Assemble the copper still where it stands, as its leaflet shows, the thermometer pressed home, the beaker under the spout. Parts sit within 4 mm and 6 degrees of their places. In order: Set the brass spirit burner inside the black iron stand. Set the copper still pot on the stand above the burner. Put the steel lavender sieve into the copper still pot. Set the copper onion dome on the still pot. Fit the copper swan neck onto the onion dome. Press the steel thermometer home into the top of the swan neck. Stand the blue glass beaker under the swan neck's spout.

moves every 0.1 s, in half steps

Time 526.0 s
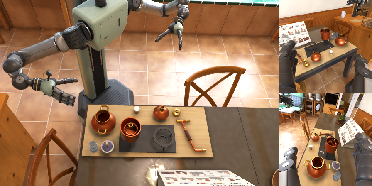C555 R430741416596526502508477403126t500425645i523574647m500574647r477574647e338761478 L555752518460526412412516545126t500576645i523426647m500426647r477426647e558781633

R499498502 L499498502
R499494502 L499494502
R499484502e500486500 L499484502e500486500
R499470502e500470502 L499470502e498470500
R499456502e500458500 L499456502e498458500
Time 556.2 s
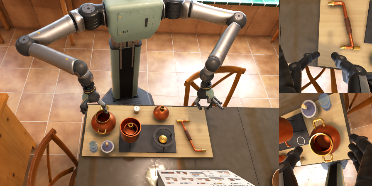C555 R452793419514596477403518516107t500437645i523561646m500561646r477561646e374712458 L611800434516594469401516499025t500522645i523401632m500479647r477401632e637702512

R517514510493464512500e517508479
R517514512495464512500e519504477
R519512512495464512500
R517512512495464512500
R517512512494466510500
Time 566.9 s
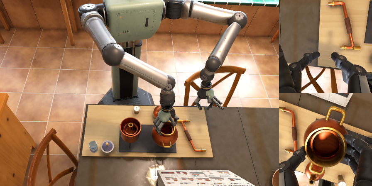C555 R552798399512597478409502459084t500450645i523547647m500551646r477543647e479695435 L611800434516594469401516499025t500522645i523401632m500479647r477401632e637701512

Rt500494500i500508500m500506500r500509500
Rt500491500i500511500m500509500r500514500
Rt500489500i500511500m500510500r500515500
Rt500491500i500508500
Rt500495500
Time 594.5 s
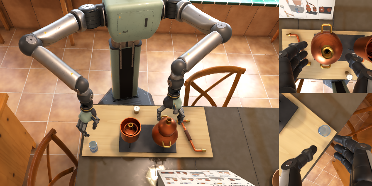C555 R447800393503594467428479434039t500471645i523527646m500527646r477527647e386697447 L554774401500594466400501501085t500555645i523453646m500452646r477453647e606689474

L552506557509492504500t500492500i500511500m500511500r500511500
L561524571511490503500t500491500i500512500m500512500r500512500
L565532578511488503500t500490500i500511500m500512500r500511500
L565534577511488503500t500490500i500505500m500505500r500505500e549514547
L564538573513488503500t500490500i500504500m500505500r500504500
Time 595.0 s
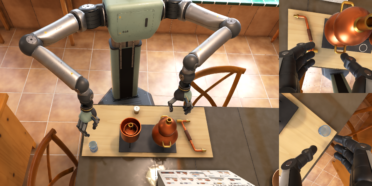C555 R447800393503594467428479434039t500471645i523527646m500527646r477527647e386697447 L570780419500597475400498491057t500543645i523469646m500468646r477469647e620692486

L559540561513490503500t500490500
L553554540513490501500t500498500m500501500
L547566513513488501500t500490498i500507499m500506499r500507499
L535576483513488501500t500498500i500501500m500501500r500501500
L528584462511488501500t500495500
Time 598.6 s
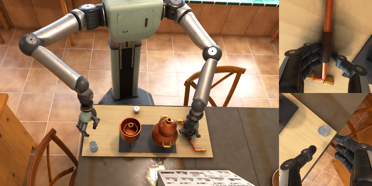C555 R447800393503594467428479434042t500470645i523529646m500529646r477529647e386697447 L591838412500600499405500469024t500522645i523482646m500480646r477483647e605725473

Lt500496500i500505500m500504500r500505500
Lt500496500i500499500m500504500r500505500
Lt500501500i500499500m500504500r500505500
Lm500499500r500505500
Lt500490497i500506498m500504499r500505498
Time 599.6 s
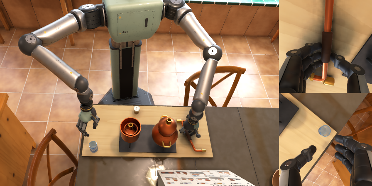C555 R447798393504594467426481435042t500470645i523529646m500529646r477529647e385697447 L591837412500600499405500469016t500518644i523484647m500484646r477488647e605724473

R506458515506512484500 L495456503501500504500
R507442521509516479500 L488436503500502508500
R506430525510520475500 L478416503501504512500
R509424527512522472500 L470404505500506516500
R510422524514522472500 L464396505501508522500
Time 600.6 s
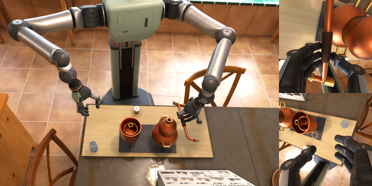C555 R452760405540590482411533469042t500470645i523529646m500529646r477529647e369695467 L574789413467595502407468479016t500518644i523484647m500484646r477488647e617702481

R511422526520520474500 L460396506500508525500
R511424526523520476500 L460396504500508525500e500456506
R510422524523520476500 L460396504500508525500e497454505
R510422524523518476500 L458398504500508525500e497462505
R510428524523516476500 L450410506498506525500
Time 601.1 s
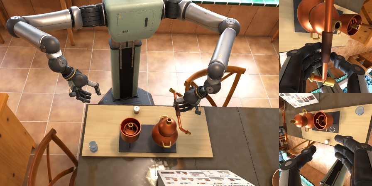C555 R455739412557581491418557495042t500470645i523529646m500529646r477529647e365695473 L561761413447585504416448486016t500518644i523484647m500484646r477488647e618691484

R510434522521516478500 L440424507498506525500
R508450516515512486500 L427450506498506523500
R507466511510508491500 L413472507496506524500
R504484507 L400490511496506526500
R503494503501500498500 L391498511496506526500
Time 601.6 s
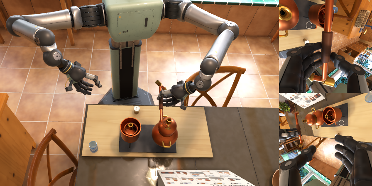C555 R456729415565576495424565508042t500470645i523529646m500529646r477529647e364696475 L537751415430571506429430493016t500518644i523484647m500484646r477488647e618696483

L393500508496506526500
R505504503 L391500509496506526500
R513514503 L389502511494506526500
R523526502 L389502511494504526500i500516493
R533536502 L393502510494502526500
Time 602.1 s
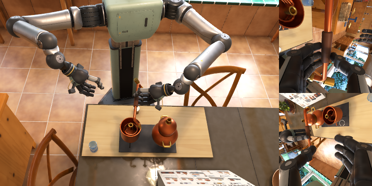C555 R460734414565576495425565507042t500470645i523529646m500529646r477529647e365696474 L507752417416553508446416499016t500518644i523484647m500484646r477488647e613709477

R539542500 L391502511494504526500
R533536500 L393502510494504524500
R521524501e506494490 L401502508495502522500
R511510503 L419502508497500519500
R505500505 L444500508495500514500
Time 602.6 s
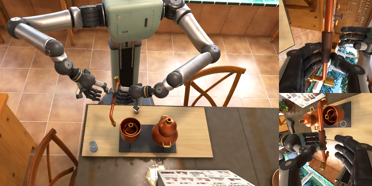C555 R466741414565576495425565507042t500470645i523529646m500529646r477529647e366696471 L481752419407536509464407504016t500518644i523484647m500484646r477488647e602723471

L473498507498500507500
hold
hold
hold
R507504502 L500498502498500500500
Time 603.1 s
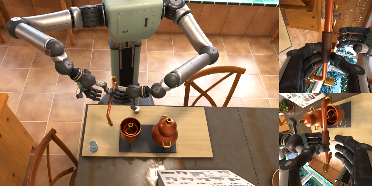C555 R466741414565576495425565507042t500470645i523529646m500529646r477529647e366696471 L479752419407535508466406504016t500518644i523484647m500484646r477488647e600725470

R515514502500502500500
R525526502499504502500
R530532503
R532532504 L503498503
R526528504498502500500
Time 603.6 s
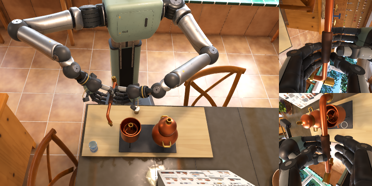C555 R473749413564576493424564509042t500470645i523529646m500529646r477529647e368695467 L479752419407535508466406505016t500518644i523484647m500484646r477488647e600725470

R517518502
R509508502
R505502503500500500500
R503498503
Lt500476488m500514494
hold
Rt500502500i500498500m500499500r500498500
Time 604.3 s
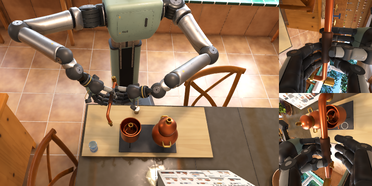C555 R475751413564576493424564509042t500470645i523529646m500529646r477529647e369696466 L479752419407535508466406505016t500518644i523484646m500485646r477488647e600725470

Rt500505500i500495500m500495500r500494500
Rt500505500
Rt500505500i500495500m500495500r500494500
Rt500505500i500495500m500495500r500494500
Rt500505500i500495500m500495500r500494500
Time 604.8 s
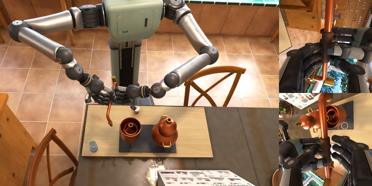C555 R474751413564576492424564509029t500476645i523522646m500522646r477520647e369696466 L479752419407535508466406505016t500518644i523484646m500485646r477488647e600725470

Rt500505500i500495500m500496500r500494500
Rt500505500i500495500m500495500r500494500
Rt500505500i500495500m500496500r500499499
Rt500505500i500495500m500495500r500500499
Rt500500499i500500499m500495500
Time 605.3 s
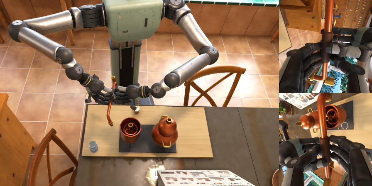C555 R474751413564576492424564509019t500481646i523517647m500517647r477518647e369696466 L479752419407535508466406505016t500518644i523484646m500485646r477488647e600725470

Rt500506498i500497499m500498499r500495499
Rt500516493i500492497m500493497r500489497
Rt500525488i500486495m500488495r500485495
Rt500527486i500485494m500486494r500485494
Rt500526487m500487495
hold
Ri500486495
hold
Lt500481492i500512495m500511496r500511495
Lt500494498i500504499m500504499r500504499
Lt500501500i500499500m500499500r500499500
hold
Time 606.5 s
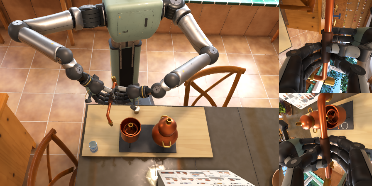C555 R474751413564577493424564509016t500483644i523516646m500516646r477516646e369696466 L479752419407535508466406505019t500520645i523483647m500483646r477487647e600725470

Li500499500m500499500r500499500
Lt500500499m500499500r500499500
Lt500503500i500497500m500497500r500497500
Lt500507500i500493500m500493500r500491500
Lt500511501i500490500m500491500r500486500
Li500491500m500491500
Lt500505500
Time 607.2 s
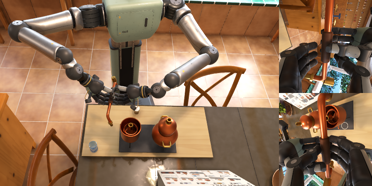C555 R475751413564576492424564509016t500483644i523516646m500516646r477516646e369696466 L479752419407535508466406505039t500530645i523472647m500473647r477473647e600725470

hold
L503498503
L513494503
L525490502
L547484498
L562482499500500498500
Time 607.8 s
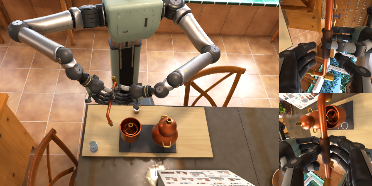C555 R474751413564576492424564509016t500483644i523516646m500516646r477516646e369696466 L484751419407535508466406505042t500531645i523471647m500471647r477471647e604724472

L567492506496500491500
L562508515492500484500
R504498499502504501500 L551526524488498476500
R509498494505508503500 L539542531484498471500
R517500485507516504500 L534548535483498467500
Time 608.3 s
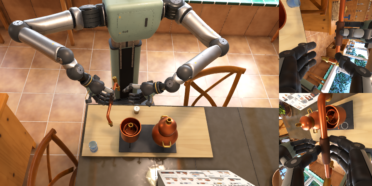C555 R475751412563577492424564512016t500483644i523516646m500516646r477516646e370695465 L499755422414550503450414512042t500531645i523471647m500471647r477471647e613717478

R525500477510524506500 L534552535483498465500
R532500471514528505500 L534552535483498465500
R535502468516532506500 L534552537483500465500
R536504470514534507500e546474455 L532552537483500465500
R539502474514536505500e549470459 L532552535483500465500
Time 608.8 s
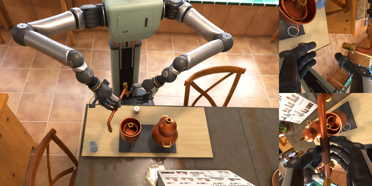C555 R483752404556582487428556540016t500483644i523516646m500516646r477516646e380690454 L508771431434575492426437523042t500531645i523471647m500471647r477471647e616710480

R541504483514536505500e549480459 L530550536483500465500
R547506488512536505500e553484458 L530552538483500465500
R548508496511536503500e554484462 L530552536485498465500
R549508500511536503500 L530554536485498465500
R549508500511536501500 L530554536485500465500
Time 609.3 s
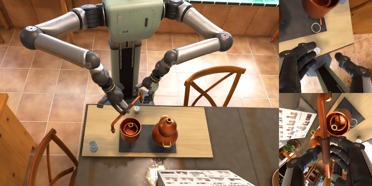C555 R496755400547586480444547568016t500483644i523516646m500516646r477516646e394684444 L516786440461590479410468529042t500531645i523471647m500471647r477471647e613707477

R549510500509536502500 L530554536485500465500
R550508502509538502500 L527548532485500467500
R550510504509538502500t500524488i500485494m500486494 L524542529488500470500
R552510501506538500500 L518532522492500477500
R551508499506536499500 L512520515495500487500
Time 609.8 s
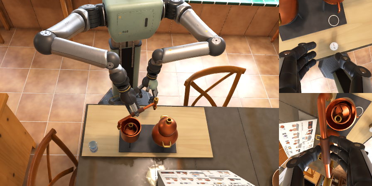C555 R509759400537589473471539587016t500483644i523516646m500516646r477516646e411682435 L524798447487594469405497531042t500531645i523471647m500471647r477471647e602708469

R552508501506538499500 L506508509496500493500
R550510502506538499500
R546508501504534499500e573492486
R540506502502530500500
R530504503501522498500
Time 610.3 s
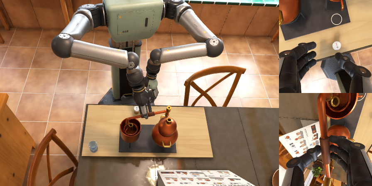C555 R522762399528590467501534594016t500483644i523516646m500516646r477516646e431680431 L525800448490594467405501531042t500531645i523471647m500471647r477471647e600708468

R517502504501514498500
R507500502
hold
hold
hold
